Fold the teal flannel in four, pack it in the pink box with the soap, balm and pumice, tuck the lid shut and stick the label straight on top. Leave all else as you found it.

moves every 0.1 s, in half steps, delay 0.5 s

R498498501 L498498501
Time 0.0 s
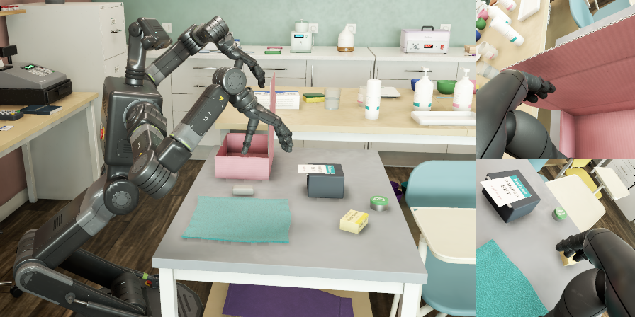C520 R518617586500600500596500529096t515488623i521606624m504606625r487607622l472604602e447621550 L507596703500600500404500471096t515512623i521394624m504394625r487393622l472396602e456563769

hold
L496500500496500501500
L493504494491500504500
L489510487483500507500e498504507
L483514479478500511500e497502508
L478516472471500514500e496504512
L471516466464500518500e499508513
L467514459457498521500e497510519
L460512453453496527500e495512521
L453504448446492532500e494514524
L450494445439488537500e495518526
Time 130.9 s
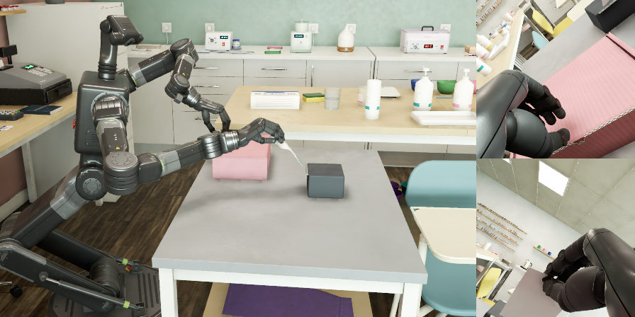C520 R532627642589544514543410507000t517542623i524551626m504552625r489546620l472549610e419632582 L483639703526597497404526510012t515466624i521439625m504439625r487439621l472436610e445578784

Rt498519492m501491495 B462496442
B455496433
B453496430
B456497433
B461497440
B470497453
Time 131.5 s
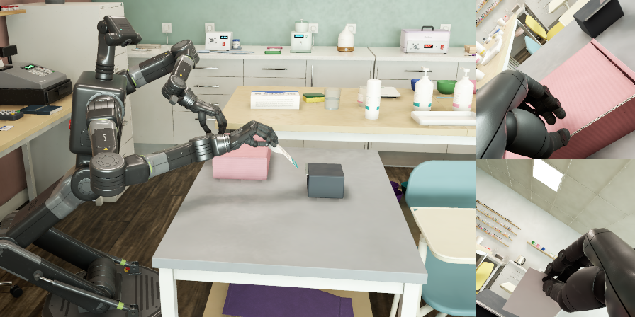C520 R520627626590544506544410503000t517542623i524551626m504552625r489546620l472549610e396631574 L475639691525597495405526518012t515466624i521439625m504439625r487439621l472436610e443578772

B480498470
B492499487
hold
Ri496484492
hold
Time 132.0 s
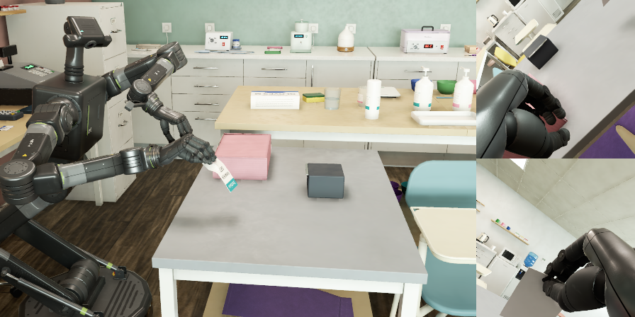C520 R473626589589544486543410493000t517542624i524551626m505552625r489546620l472549610e345632567 L445638662524597490412526539012t515466624i521439625m504439625r487439621l472436610e435578750

hold
hold
hold
hold
hold
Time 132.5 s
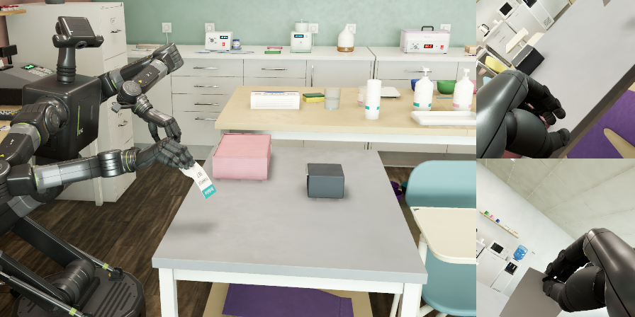C520 R467627584588544482543410491000t517542624i522552626m505552625r489546620l472549610e340632567 L442639659523597489413526542012t515467624i521439625m504439625r487439621l472436610e434578748

hold
hold
R508496546500496500500 L536494531500502500500
R519496591500492500500 L573490559501506502500
R529496626500490500500 L602488582501508504500e504512613
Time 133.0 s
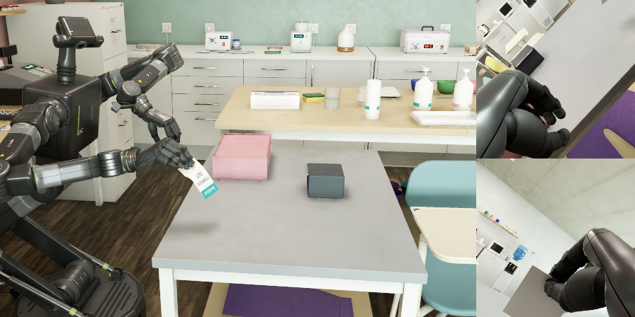C520 R466627584588544482543410491000t515542623i517552625m505551625r489546620l472549610e340632567 L441639658523597489413526543012t515467624i521439625m504439625r487439621l472436610e434578747

R531494632500490500500 L602488584501508504500e496512605
R528496629500490500500 L601486580501508502500e492516598
R525496623500490500500 L599486577501508502500e489518586
R525496623500488500500 L600486579501508502500e485516577
R526494625499488498500 L601486580501508502500
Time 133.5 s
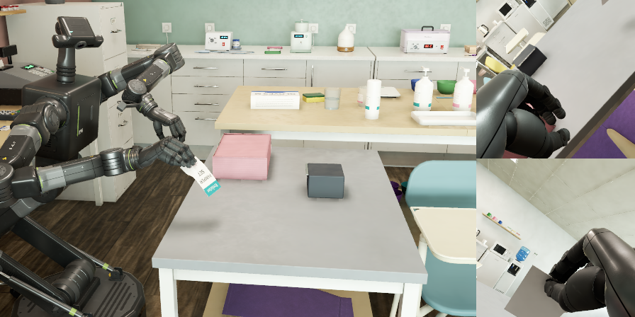C520 R469627594589544485543410492000t515542623i517552625m505551625r489546620l472549610e347640569 L450638665522597489414525545012t515467624i521439625m504439625r487439621l472436610e435580761

R525498623500490500500e587544562 L598488579501508502500
R528496624500490500500t499518492e587536569 L601486580501508502500
R527494623500490500500e583528573 L598486579503508501500
R527496623500488500500e577528579 L598488579503506501500
R525496622500488500500e572522583 L597488577503506503500
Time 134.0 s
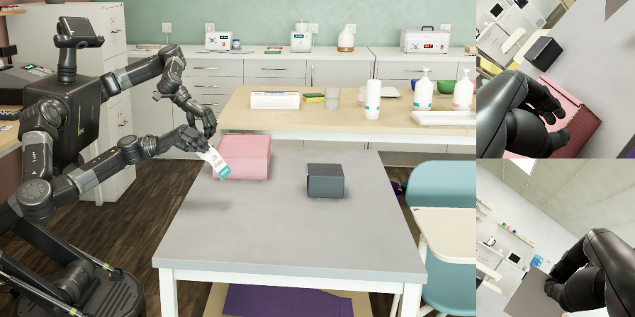C520 R476626624589544493544410496000t515542623i517552625m505551625r489546620l472549610e368653580 L474635683519597488417522551012t515467624i521439625m504439625r487439621l472436610e432583781

R526496621500490500500e568518585 L599486577501508502500
R525496623499490498500e565512588 L599486577501508502500
R525496623499490498500e561506590 L594488574503508501500
R527496623500490500500e555502590 L560492549
R526496621500490500500e549496590 L523494521
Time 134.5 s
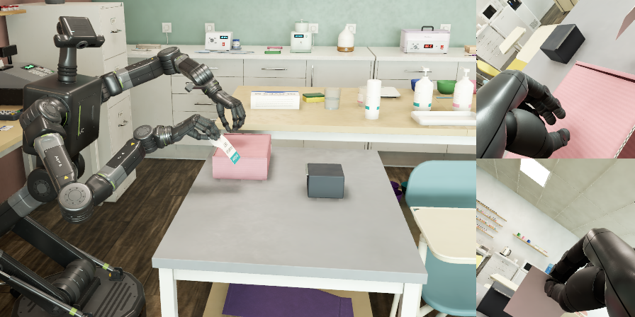C520 R483626651590544499544410500000t515542623i517552625m505551625r489546620l472549610e385660594 L496633700516598489419520556012t515467624i521439625m504439625r487439621l472436610e431587789

R525496622502488499500e543494593
R521496612502490499500i502482492e537490587
R514498574500492500500
R506496532
Rt498518492i500484492
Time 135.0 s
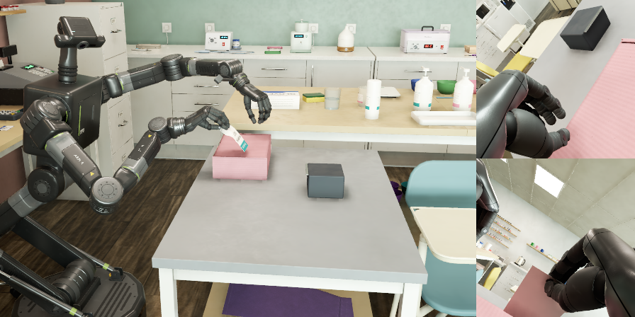C520 R491625684589544507544410504000t515542623i517552625m505551625r489546620l472549610e403662620 L519631718513599489422517560012t515467624i521439625m504439625r487439621l472436610e433593787

hold
hold
Ri503481491
hold
R499500496 L499496496
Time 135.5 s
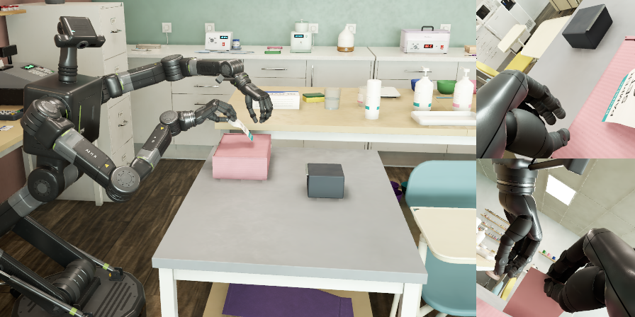C520 R495625703589544512543410507000t515542624i520552625m505551625r489546620l472549610e408661631 L519631718514598489422517560012t515467624i521439625m504439625r487439621l472436610e433593787

Ri501483492 L498496494
hold
R497498497
Ri502482492
hold
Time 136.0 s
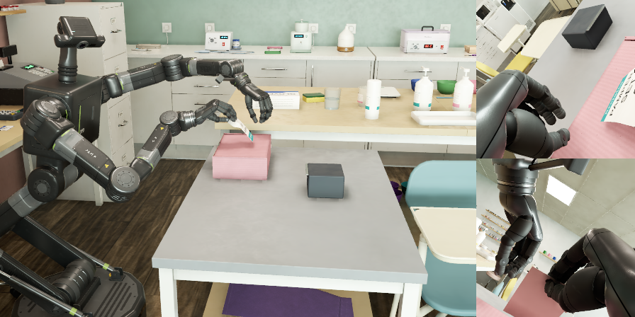C520 R495625703589544513543410507000t515542623i519552625m505551625r489546620l472549610e408661631 L519631718514598489422517560012t515467624i521439625m504439625r487439621l472436610e433593787

R497510499500502500500 L501500487
R498532501i500485493 L508504465
R496550501 L510514444
R496552500i498489495 L505524436
R493548498t500519492i495494497 L498532434
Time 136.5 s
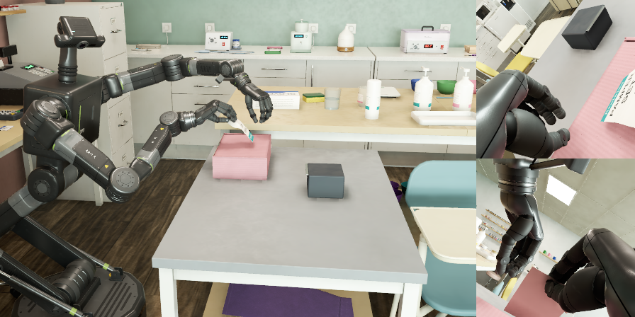C520 R495626702589544513543410507000t515542623i519551625m505551625r489546620l472549610e407661631 L519631717514598489422517560012t515467624i521439625m504439625r487439621l472436610e433593787

R493546498500502500500e480520499 L494536436
R491542499t502518492i497489495m500490494e482518498 L493538445
R493536498t503518493i498486494e487514499 L495538459
R496524500 L493534477
R497512499i500485493m501491495 L487530490
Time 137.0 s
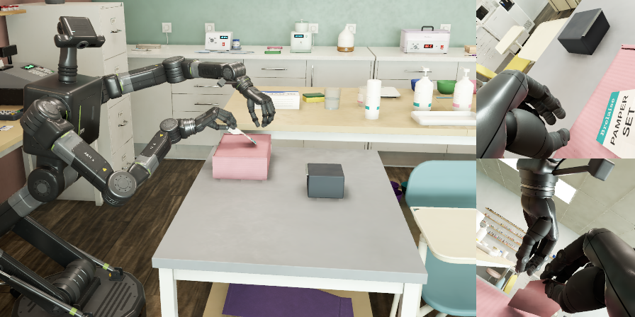C520 R495635702589544512544410506000t513541623i524550625m505552625r489546620l472549610e403666632 L521634707514599489422517561012t515467624i521439625m504439625r487439621l472436610e437595778

Rt504518493i501484493 L480522499
L471510503e494492522
Ri499488495 L460506503t500502500e491486527
L456504502t500504501e490482528
L464504501t501504501
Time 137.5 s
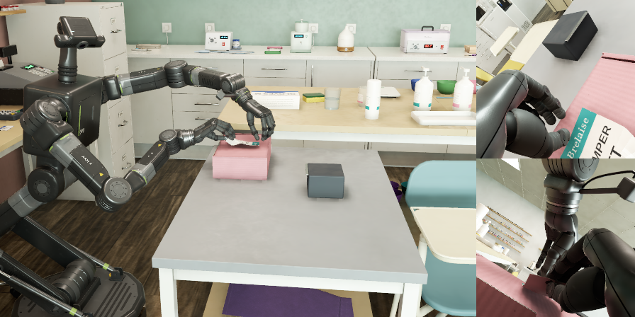C520 R493643703589544511543410506000t512541623i518551625m503553625r488546620l472549610e400670632 L519643697514599490422517560012t515467624i521439625m504439625r487439621l472436610e438598773

Rt502520492i496488495m502493497 L476500499t501504501i500508498
Rt502522491i496487494m501496498 Li500510497
Ri496485493m501496498 Li500513496
Ri497483493 Lt500500501i500514496
Lt500499500i500515496
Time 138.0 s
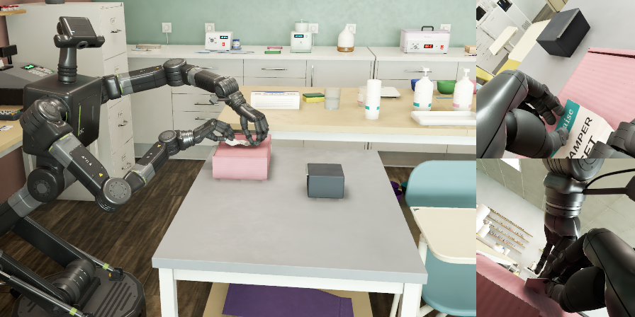C520 R493644703589544512544410506000t515540624i524552626m503550624r489546620l472549610e399670632 L513646698514598489422518560015t514466624i521432627m504439625r487439621l472436610e436595779

Ri500482492 Lt500495499i500509498r500505500l500505500
Rt501516494i501485494 Lt500494498m500501500
Rt500506498i501495498m500499499 Lt500500499m500499500r500499500l501499500
Rt499500500i499501500m500501500r500501500l500501500 L494502502t500503500i499511498m500499500
Rt498499500i497502500m500502500r500502500l500502500 Li499512498
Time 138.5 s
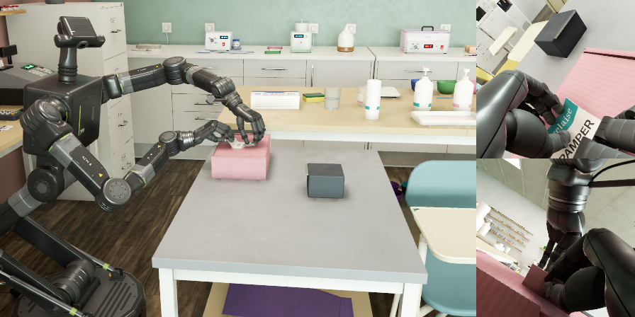C520 R493644703589544512544410506000t516540624i520552626m504549624r488546620l472549610e399670632 L511645698514598489422518560018t515469625i521432627m504439625r487439621l472436610e436595779

Rt498498500i499501500m500503500r500503500l500503500 Li499512497
Rt498497500i499501499m500503500r500503500l500503500 Lt499501501i500512497
Rt498493500i499505499m500507500r500508501l499507500 Li500512496
Rt497489500i501508498m500510501r500509500l499511500 Li500512496
Rt496487500i502507499r500508500l500508500 Li499513496
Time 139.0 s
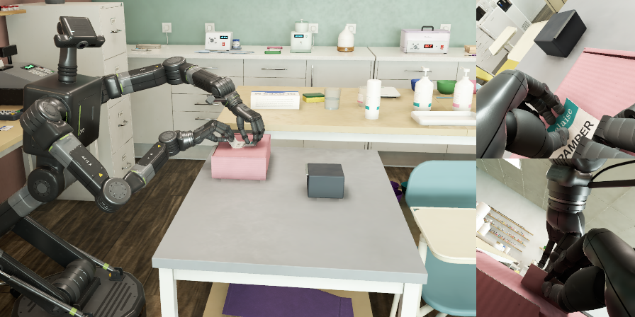C520 R493644703589544512544410506000t518539624i520555626m504549624r489546620l473549610e399670632 L511646698514598489422518560015t515466624i521434627m504439625r487440622l473437610e436595779

Rt495487501i502503500r499508501l500506500
Rt495487502i501499501l501504500 Lt499499500i499513496
R497500497t494488502 Li500513495
R494502496t494489502 L496504501i500514495
R490502497t493490502r500501500
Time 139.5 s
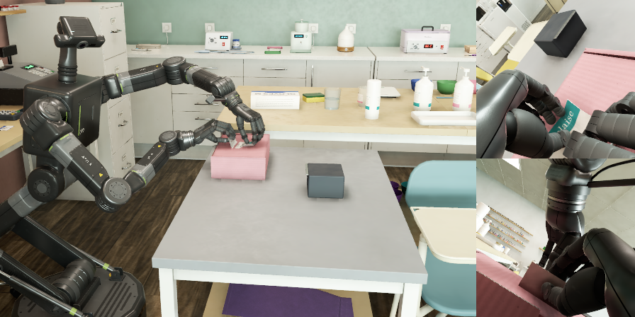C520 R493644703589544512544410506009t518536623i519562625m504559624r489556620l472560610e399670632 L511645698514598489422518560015t515468625i521437626m504439625r487439622l473436610e436595779

R490500496m500501500 Lt499499499i499514495
R490500496t493494501 Li499515495
R488500496500500500500t494495500 Lt499498499
R488502496t494496500 Li499513495
R488500496t495497500 Lt499497499
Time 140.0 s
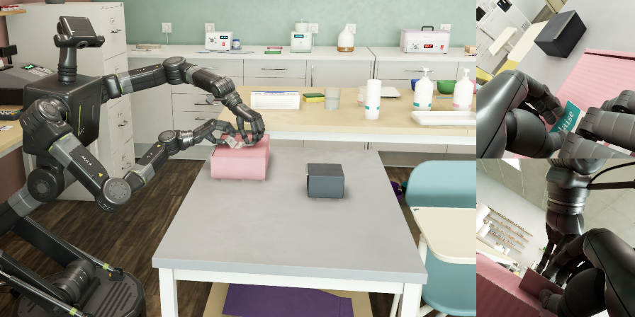C520 R492643703589544512544410506020t517527624i521562626m504562625r488562621l473565610e399670632 L511645698514598489422518560015t515468625i521437626m504439625r487439622l473436610e436595779

R487500499 Lt499496499
R484498498t496497500
R484498498 Lt499495499i499510496
R484496498 Lt499494499
R483496500t498498500 Li500508497
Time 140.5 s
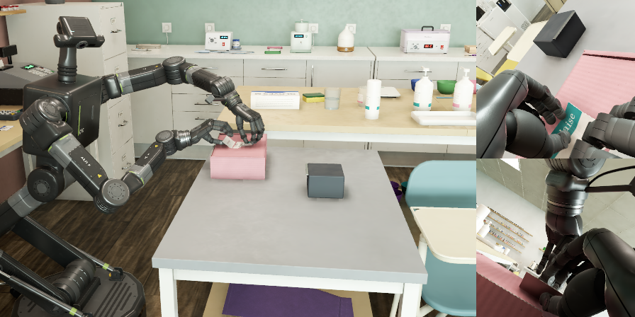C520 R490643703589544512543410506020t514527625i521562626m504563625r488563621l473565610e398671631 L510645698514598489422518560014t515469624i521441625m504439625r487439622l473436610e436595779

R481496501 Lt499494499i500507497
R482498503t502501500
R479496502t503502500 Lt499495500i499506498
Rt504503500 Li499505498
Rt502504500
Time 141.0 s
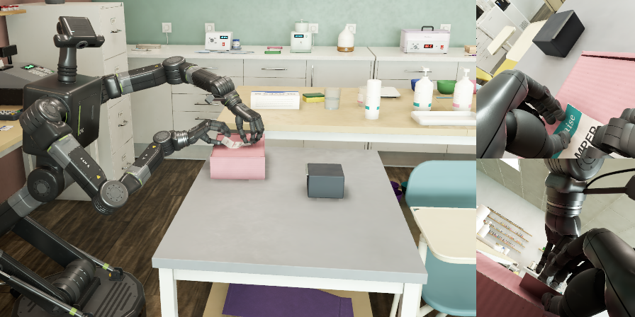C520 R487643703589544512543410506021t511526624i521562626m504563625r488563621l473565610e397672631 L510645698513599490422517560013t515469624i521442624m504439625r487439622l473436610e436595779

Li500505498
Li500505498
Lt499497499i500504498
Lt499498499
hold
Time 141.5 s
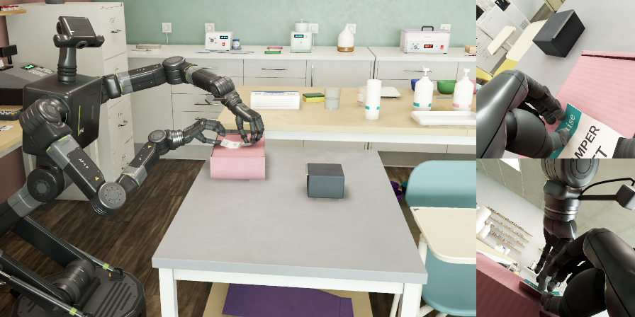C520 R483643703589544512543410506019t514528625i521562626m504563625r488563621l473565610e395673631 L510645698513599490422517560011t515466625i521442625m504439625r487439622l473436610e436595779

L499498498500500500500i500504499
Lt499499499i500503499
hold
hold
Rt500501500 Li499501499
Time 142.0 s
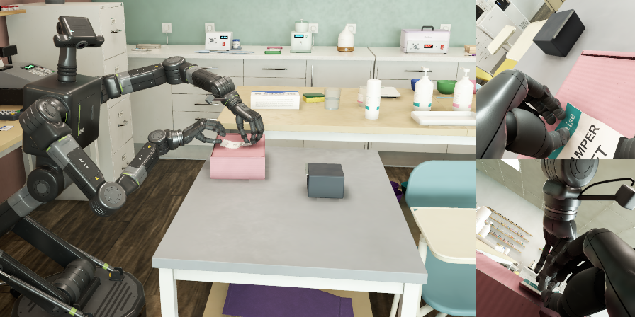C520 R484643703589544512544410506017t515531624i521562626m504563625r488563621l473565610e395673631 L510645698513599490422517560011t515466624i521441625m504439625r487439622l473436610e436595779

R497498499 Lt500501501i499501500
L498500501i499500500
L498504501
R496498495 Lt501502501i500499501
R494498491 Lt501503501
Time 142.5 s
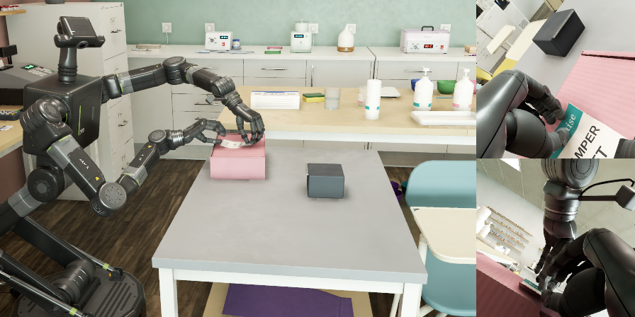C520 R484643703589544512544410506017t515531624i521562626m504563625r488563621l473565610e395673631 L510645698513599490422517560010t514465623i521442624m504439625r487439622l473436610e436595779

R491498488 Lt501504501i501499500
R491498488 Lt500504501
R491500488
R494500490 Li500499500
R495498493 Lt500504500
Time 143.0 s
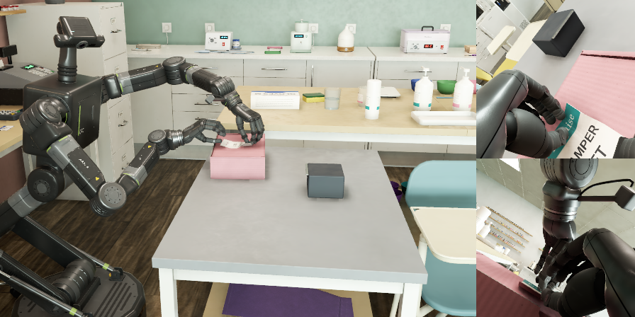C520 R483643703589544512544410506016t515532624i521562626m504563625r488563621l473565610e395673630 L510646698513599490422517560010t515465624i520440625m504439625r487439622l473436610e436595779

hold
Lt500504500
R497498499 Lt500504501
hold
R484494498 L499500496499498496500
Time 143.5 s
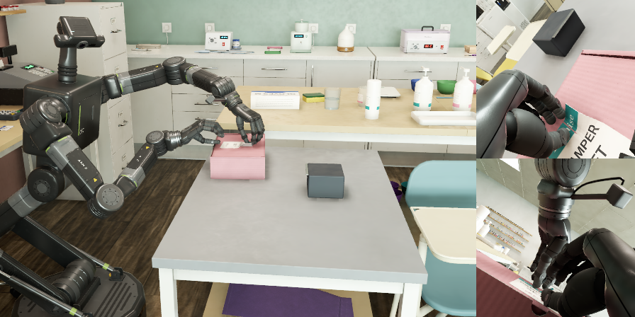C520 R482643701589544512544410506016t515532624i521562626m504563625r488563621l473565610e394674628 L510646698513599490422517560012t515466624i521439625m504439625r487439622l473436610e436595779

R463486500 L500500489495498493500
R447476495 L500500485494496490500
R437466488e490502485 L499502481494496490500t501502501
R436460480e494498479 L498502479494496490500t502500501
R436456474 L497504477492496490500
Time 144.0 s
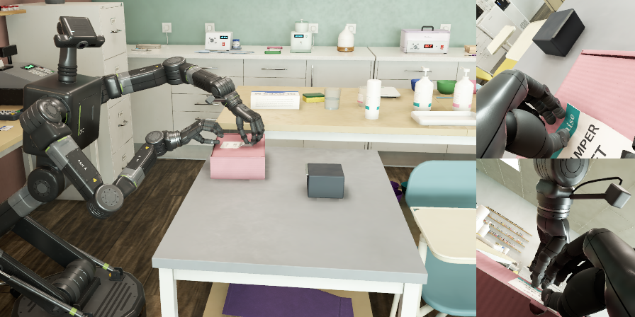C520 R482643700589544512544410506016t515532624i521562626m504563625r488563621l473565610e393674628 L510646698513599489422517560013t515467624i521439625m504439625r487439622l473436610e436595779

R451464479 L496504478492496490500t502499500
R473480487 L494504479492496490500t503499500
L495504483494498491500
Lt503500500
Lt503500500
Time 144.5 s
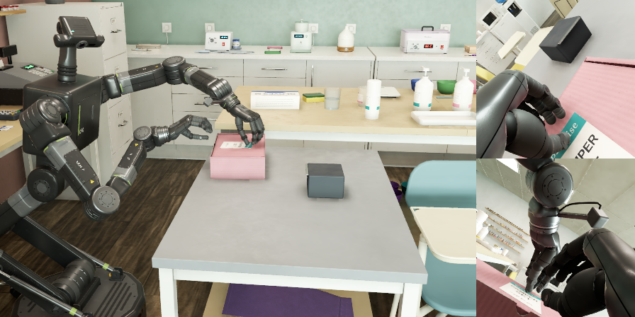C520 R469636698589544512543410506016t515532624i521562626m504563625r488563621l473565610e391675625 L511645695521597485422526557016t514470625i521439625m504439625r487439622l473436610e436595779

Lt503500500
hold
R497496493t500497500i500503500m500503501r500503500l500503500 L497502493t504500500
R492490464t500491500i500509500m500508501r500509500l500508500 L498500484e502496488
R489484433t500486500i500514500m500513500r500513500l500513500 L492500475e504496483
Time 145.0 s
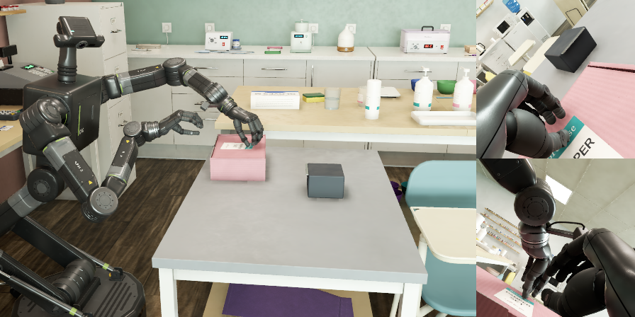C520 R464633696589544512544410506016t515532624i521562626m504563625r488563621l473565610e390675624 L511645692527594482422533554013t514467624i521439625m504439625r487439622l473436610e436596779

R485482413m500511500r500511500 L475500480e499496498
R485480409l500506499 L456500492t501502500e494498517
R485480413m500502500r500502500 L444500505t501503501e490498530
R486480422 L444500510t500503501e489500532
R489488451 L444500510t499503501e490502530
L445502509e491500525
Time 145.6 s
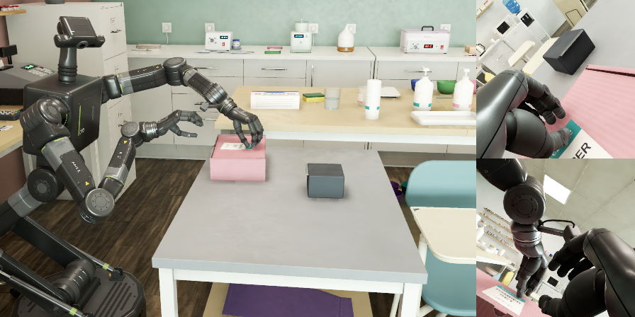C520 R462631686589544512544410506041t515519625i521575626m504575625r488576621l473577610e387673614 L509645688527594481422533554011t517465624i521439625m504439625r487439622l473436610e437595777

R499500498 L446502511t498503500
L449502514t499503501
L464500523t499504501
L482500531t499504501
L504498533
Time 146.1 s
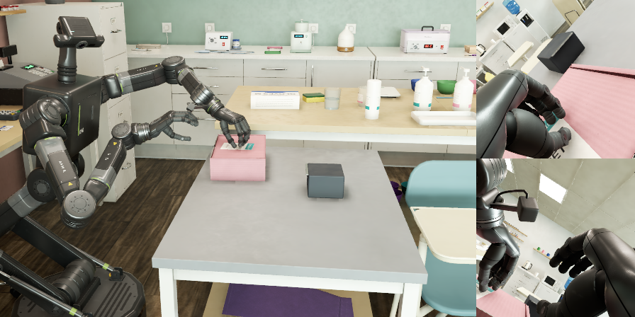C520 R460628671589544512544410506045t515517624i521577626m504577625r488577621l473579609e381668600 L497646690528594481423533554012t517466624i521439625m504439625r487439622l473436610e435595785

L519498527
L536498514t498504501
L546500501
L553500494e512494471
L555502491t498501500
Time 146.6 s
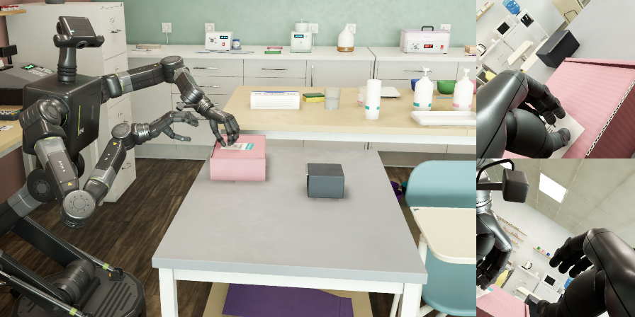C520 R460628671589544512544410506045t515517624i521577626m504577625r488577621l473579609e381668600 L490646695527594481423533554013t516467624i521439625m504439625r487439622l473436610e432596790

L556502495
L551502499t498500500
L545500510
L538500519t499500500
L527500526
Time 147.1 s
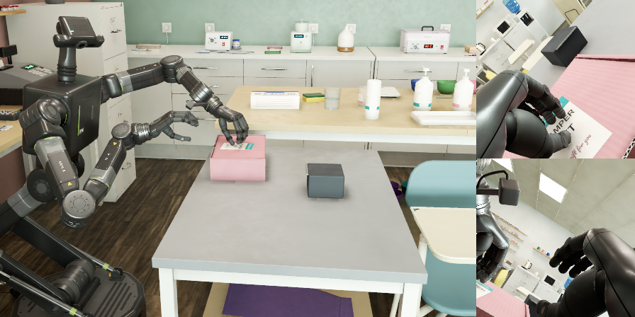C520 R460628671589544512544410506045t515517624i521577626m504577625r488577621l473579609e381668600 L500645696527594481422533554015t515469625i521439625m504439625r487439622l473436610e433594788

L513500527
L485500523
L461502516e486494529
L445500509
L443500508
